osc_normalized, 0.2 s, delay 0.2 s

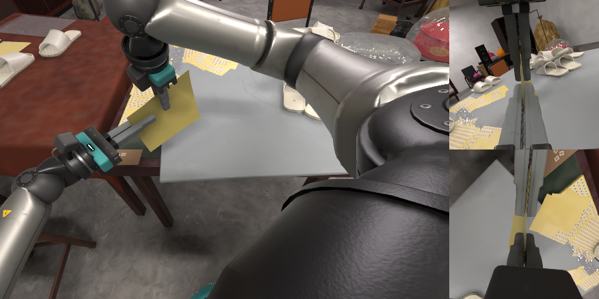R 444 -193 217, 31 -13 -94, 95 12 29, 2. L 441 -147 204, 14 -99 0, -95 -13 -28, 2. Camera 67 -49 532, 47 -40 -79, -66 -76 0

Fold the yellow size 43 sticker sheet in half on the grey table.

[0.000, 0.000, 0.000, 0.000, 0.000, 0.000, 0.99, 0.000, 0.000, 0.000, 0.000, 0.000, 0.000, 1.00]
